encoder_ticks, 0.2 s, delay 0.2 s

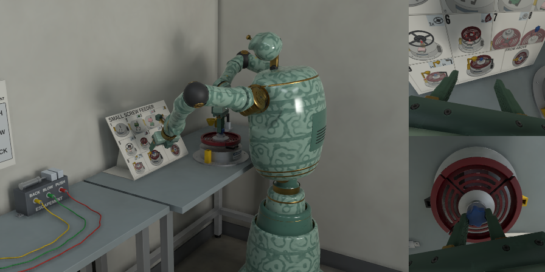R joints 118 10 -109 116 -102 80 -114, 355 7 145, 0 1 -100, -22 98 1, 33. L joints -16 108 -6 126 36 -16 -115, 478 340 124, 65 -33 -68, -45 -89 -1, 70. Torso joints 284. Base. Camera -764 1918 784, 51 -81 -29, -84 -54 0
3396,2157,810,3366,885,2959,749,33,1868,3282,1982,3485,2459,1870,743,70,284,0,0,2048

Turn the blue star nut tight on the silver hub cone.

3358,2168,846,3363,843,3014,1280,0,1869,3282,1981,3485,2459,1871,743,70,283,0,0,2048
